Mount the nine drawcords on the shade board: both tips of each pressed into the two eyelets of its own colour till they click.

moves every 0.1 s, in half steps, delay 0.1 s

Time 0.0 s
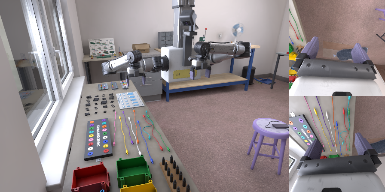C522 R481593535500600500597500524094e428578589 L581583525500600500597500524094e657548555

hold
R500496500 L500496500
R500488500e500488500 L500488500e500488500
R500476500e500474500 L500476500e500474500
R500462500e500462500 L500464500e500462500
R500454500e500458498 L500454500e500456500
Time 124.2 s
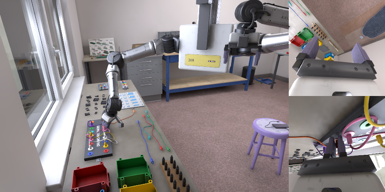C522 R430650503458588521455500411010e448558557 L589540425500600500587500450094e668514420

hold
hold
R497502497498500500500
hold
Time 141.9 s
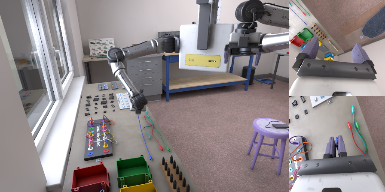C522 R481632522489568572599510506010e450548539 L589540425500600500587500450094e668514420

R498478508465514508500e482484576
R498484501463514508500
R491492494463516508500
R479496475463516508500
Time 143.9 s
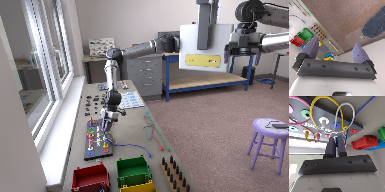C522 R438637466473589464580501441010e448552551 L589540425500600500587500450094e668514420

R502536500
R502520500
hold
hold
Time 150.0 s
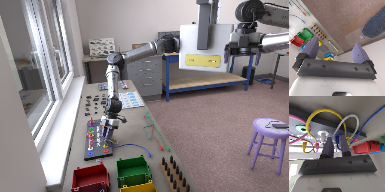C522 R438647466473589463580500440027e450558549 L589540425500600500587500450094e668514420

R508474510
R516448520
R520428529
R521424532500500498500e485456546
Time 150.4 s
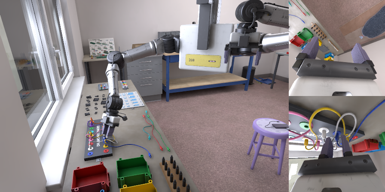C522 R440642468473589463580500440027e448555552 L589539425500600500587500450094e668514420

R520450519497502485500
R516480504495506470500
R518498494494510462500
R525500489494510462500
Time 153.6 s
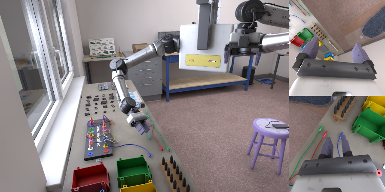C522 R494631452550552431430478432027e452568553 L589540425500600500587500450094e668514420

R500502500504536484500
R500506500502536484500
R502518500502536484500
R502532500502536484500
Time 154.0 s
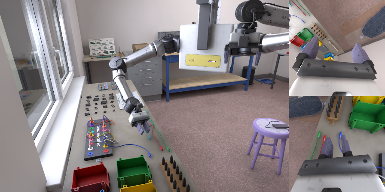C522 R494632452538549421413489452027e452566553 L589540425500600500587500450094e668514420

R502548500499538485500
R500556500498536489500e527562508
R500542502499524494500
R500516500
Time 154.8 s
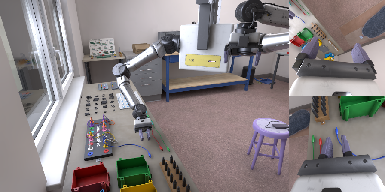C522 R494643452518545413402500480027e456577554 L589540425500600500587500450094e668514420

R525530411
R516532432
R506536466
R500536490500500500474
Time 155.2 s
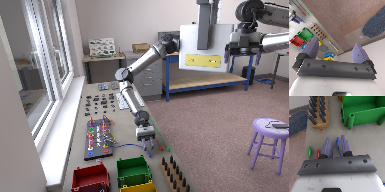C522 R498648437518545413402500480027e463583541 L589539425500600500587500450094e668514420

R500524498
R502510499
R500504498
hold
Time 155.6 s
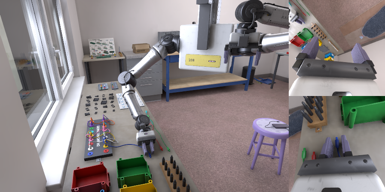C522 R498653436518545413402500480023e466588541 L589540425500600500587500450094e668514420

hold
hold
hold
R502472499
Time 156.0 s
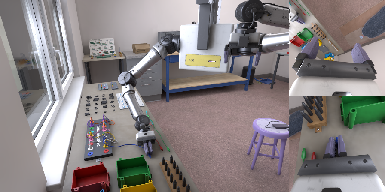C522 R498653435518545412402500480010e466588541 L589540425500600500587500450094e668514420

R500444500502496500500
R492428498503484505500
R482434500504470511500
R480442499503462513500
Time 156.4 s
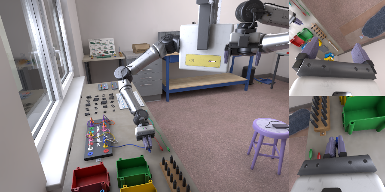C522 R497642435523547415404498473010e461579539 L589540425500600500587500450094e668514420

R475450500503462515500
R467460501500462516500
R461464501500462516500
R454474502500464518500
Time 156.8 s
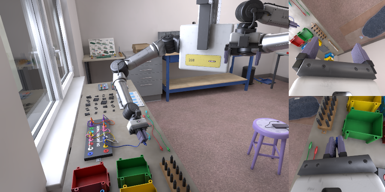C522 R491632435540551424415488448010e456568539 L589540425500600500587500450094e668514420

R451478501499466520500
R444486502499466522500
R442492503499466522500
R442498503497466524500
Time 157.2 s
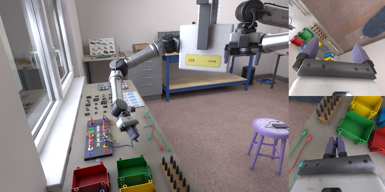C522 R481628436549557435433477429010e454566540 L589540425500600500587500450094e668514420

R444498503496468526500
R444498503498470526500
R444498503498472528500
R444498503497472530500
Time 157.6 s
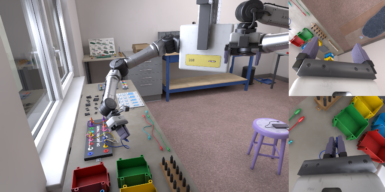C522 R469628437552565445456465417010e455565537 L589540425500600500587500450094e668514420

R444498503497472530500
R444498503497474530500
R446498504497476532500
R446498504498478534500
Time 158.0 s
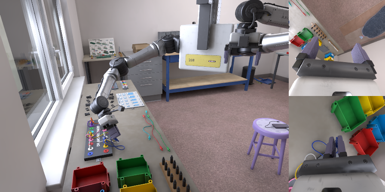C522 R457628438547575453481456412010e456563533 L589540425500600500587500450094e668514420

R446498504498478534500
R446500504498480534500e499476487
R448498504500480537500
R447498506502482537500
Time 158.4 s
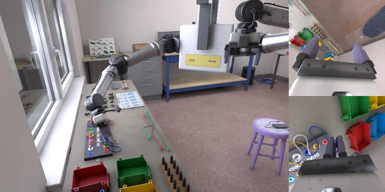C522 R446627438534584458506453412010e456559530 L589540425500600500587500450094e668514420

R447500506502484537500
R448500504502486537500
R448500504503486540500
R452498503506486538500
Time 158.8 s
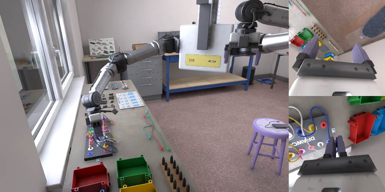C522 R436627440515591462528459413010e455555529 L589540425500600500587500450094e668514420

R458500503506488538500
R467502503508490539500
R473502502508490539500
R477512501509492539500e506480481
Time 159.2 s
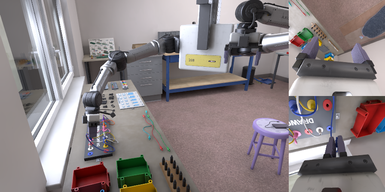C522 R427627440492594467545474415010e455552527 L589540425500600500587500450094e668514420

R484524500511492540500
R492544500514494538500
R498556500512494536500
R500562500509496525500
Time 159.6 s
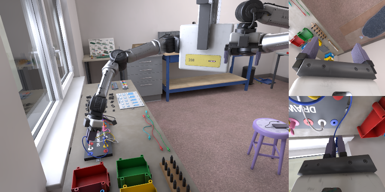C522 R424634440468591473554494416010e457550522 L589540425500600500587500450094e668514420

R500556500
R500546502
R500534502
R500518500
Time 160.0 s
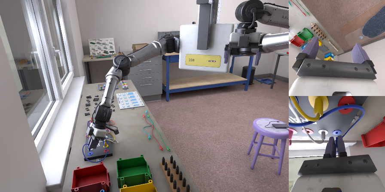C522 R424644440462589475555501417010e462557517 L589540425500600500587500450094e668514420

hold
hold
hold
R500506502
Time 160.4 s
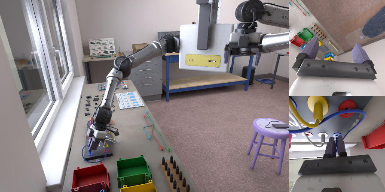C522 R425646440462589475555501417010e463559517 L589540425500600500587500450094e668514420

R500514502
R502518500
R502516500
R503518505
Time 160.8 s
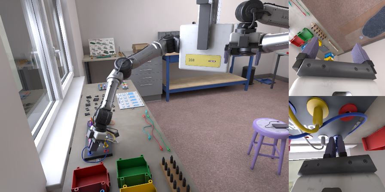C522 R425648440462589475555500417010e464561516 L589540425500600500587500450094e668514420

R506522510e505506497
R506524510
R507528512
R507526512
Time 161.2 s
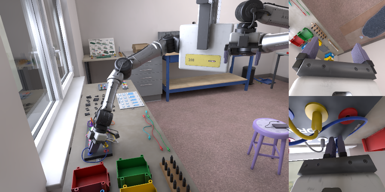C522 R425650440461588474555500417010e465561516 L589539425500600500587500450094e668514420

R507522512
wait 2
R509526514
R509528516
R510530517
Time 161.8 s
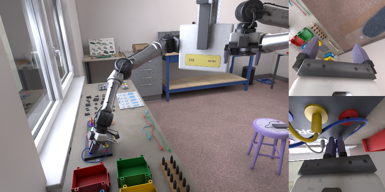C522 R425650440460588473555500417010e465562516 L589540425500600500587500450094e668514420

hold
hold
R506514512
R501502504505502497510
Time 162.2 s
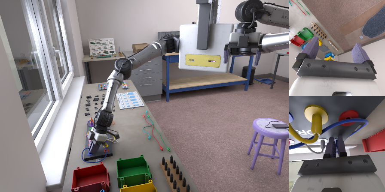C522 R425650440460588473556500417010e465562516 L589539424500600500587500450094e668514420

R499500504503502497506
hold
hold
R499500504502500499500
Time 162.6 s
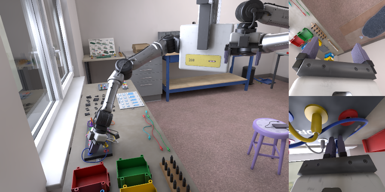C522 R425650440461589474555500417010e465562515 L589540425500600500587500450094e668514420

hold
R500498498
R497484495
R496470493
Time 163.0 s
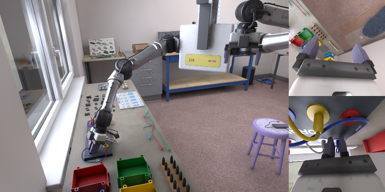C522 R424650441462589475555500417016e465562515 L589539425500600500587500450094e668514420

R496474493
hold
hold
hold
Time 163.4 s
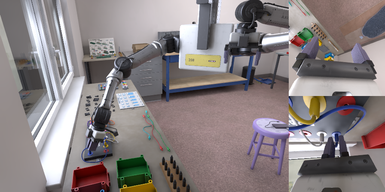C522 R424646439462589475555500417016e464560515 L589540425500600500587500450094e668514420

hold
hold
R500500500500500500484
hold
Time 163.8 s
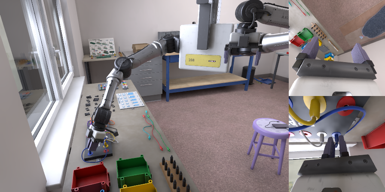C522 R424646439462589475555500417016e464560515 L589540425500600500587500450094e668514420

hold
hold
hold
hold
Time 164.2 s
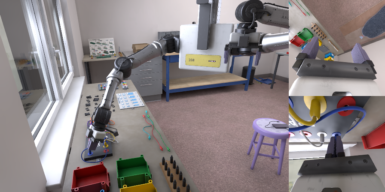C522 R424646439462589475555500417003e464560515 L589540425500600500587500450094e668514420

R500502500
R500504500
R501508502
R504514507
R506518510
R508524510
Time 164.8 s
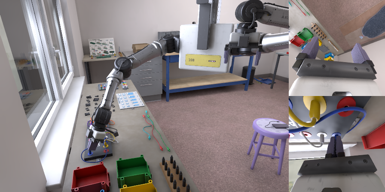C522 R424646440462589475555500417003e464560516 L589539425500600500587500450094e668514420

R507526512
hold
R509526512
hold
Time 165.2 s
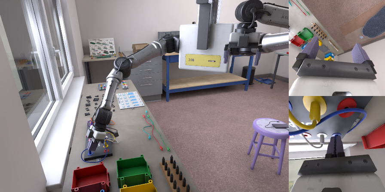C522 R424647440461588474555500417003e464560516 L589540425500600500587500450094e668514420

hold
R511528515
R512530519
R513540522
R517548522
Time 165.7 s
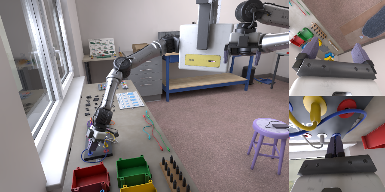C522 R424647440460588473555499417003e463560517 L589539424500600500587500450094e668514420

R517548524
hold
R517548524
hold
R515544522e513520489
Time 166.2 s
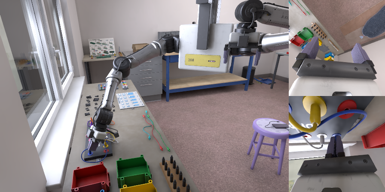C522 R424647440460587472555499417003e463560517 L588539424500600500587500450094e668514420

R507526514
R501506504508500494517
R500502502
R500504502
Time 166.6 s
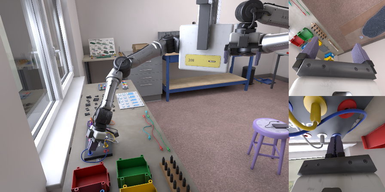C522 R424646440461588473555500417003e463560516 L589540425500600500587500450094e668514420

hold
hold
hold
R502496500
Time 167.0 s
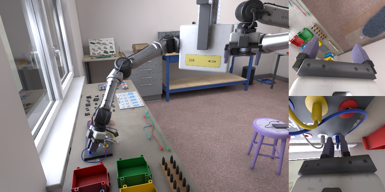C522 R424647440462589475555500417020e464560516 L589539425500600500587500450094e668514420

R510474509
R521450515
R528428521e460426538
R532424522502500499500
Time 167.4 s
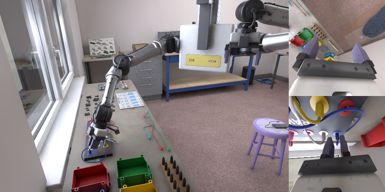C522 R426642441462589475555500417020e460555519 L589539425500600500587500450094e668514420

R525448518515502495500
R515480514529504488500
R517498516537504484500
R523500524537502482500
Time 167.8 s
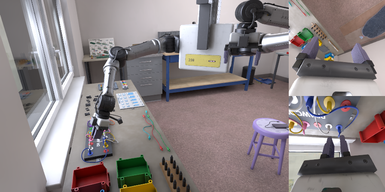C522 R431631445465592484554507416020e457546521 L589540425500600500587500450094e668514420

R529502535535500481500
R535500543535500481500
R543500553534498479500e498496500
R550500561534496479500e495492505
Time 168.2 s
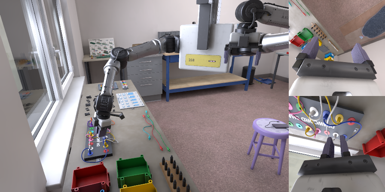C522 R436631452477597508556520419020e459546518 L589540425500600500587500450094e668514420

R552500567534496479500e493490513
R556500570532494477500
R556502570531492474500
R555502572531490474500
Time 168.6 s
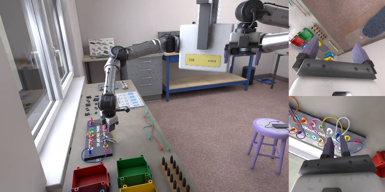C522 R447631465492595530562529427020e458545520 L589539425500600500587500450094e668514420

R557502573530488476500
R558502571528486476500e492500517
R558502571526484475500e493498515
R556500570526482475500
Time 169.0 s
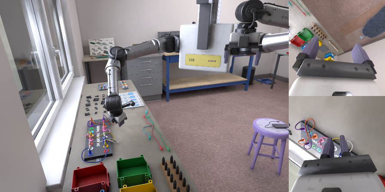C522 R459631479504587549573531439020e455546524 L589540425500600500587500450094e668514420

R556500570524480475500
R555502572524478475500
R558500571522476476500
R558500571521474478500e499510506
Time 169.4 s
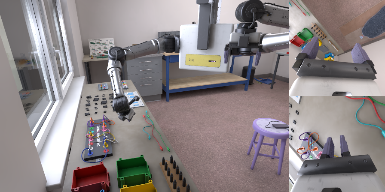C522 R470631494510576564586526455020e454547528 L589540425500600500587500450094e668514420

R556500570521474480500e499506504
R556500568521472482500
R555500566519470482500
R553500564518470484500
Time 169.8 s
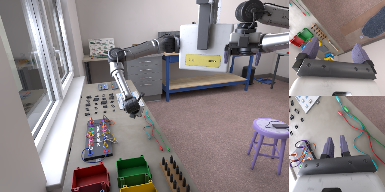C522 R482631508507564576596518476020e454548529 L589540425500600500587500450094e668514420

R546504558518468484500
R540508548518466486500
R532518538515466487500e519524470
R524530530514466491500
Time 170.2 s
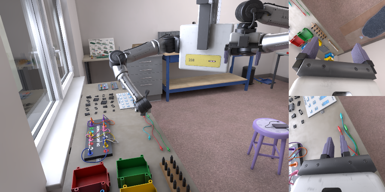C522 R492632520495554584600508501020e455552528 L589540425500600500587500450094e668514420

R516548520514466491500
R512556511514466493500
R507540506509478496500
hold
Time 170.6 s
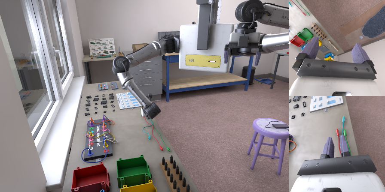C522 R496641525477546586597500525020e461561520 L589540425500600500587500450094e668514420

hold
hold
R486512536
R474522570e475512554
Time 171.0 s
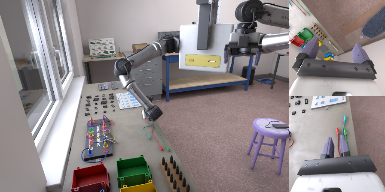C522 R496643525474545586596500529020e463562519 L589540425500600500587500450094e668514420

R469530581500498500500e474524568
R477534563
R490536535
R497534514500500500480
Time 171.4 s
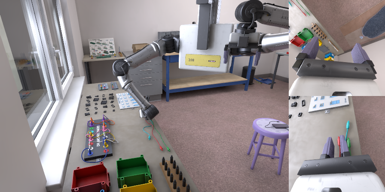C522 R490648539474545585595500530020e458566530 L589540425500600500587500450094e668514420

R497522503
R500510502
R500502500
hold
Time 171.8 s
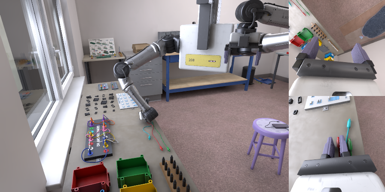C522 R490653540474545585595500530013e459569530 L589540425500600500587500450094e668514420

hold
R500472500
R500442498496502501500
R493428488485506503500
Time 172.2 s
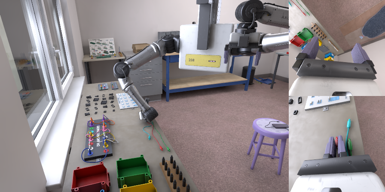C522 R490651540474545585595499530010e459568531 L589540425500600500587500450094e668514420

R487432478472514504500
R480438463466518506500
R475446449464518506500
R467454431464516506500e482444527
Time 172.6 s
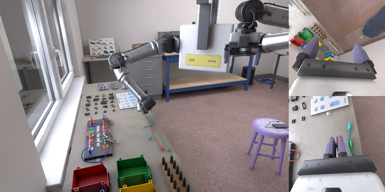C522 R488637536479558578597507522010e451555539 L589540425500600500587500450094e668514420

R460462415462516506500e485446519
R455470403461518508500
R453478401463518508500
R453486401463518508500
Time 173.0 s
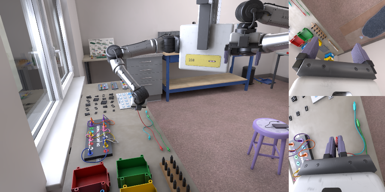C522 R480629520484576563599515507010e448545544 L589540425500600500587500450094e668514420

R453492401462516506500
R453496401462516506500e503490488
R453498399461516508500
R455498399461516508500
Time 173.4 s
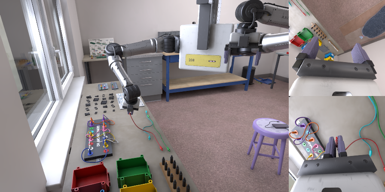C522 R470627500487590543598519490010e448542543 L589540425500600500587500450094e668514420

R455500401461516508500
R455500401462516506500
R455502401462516506500e508506475
R455502399461518508500e509504469
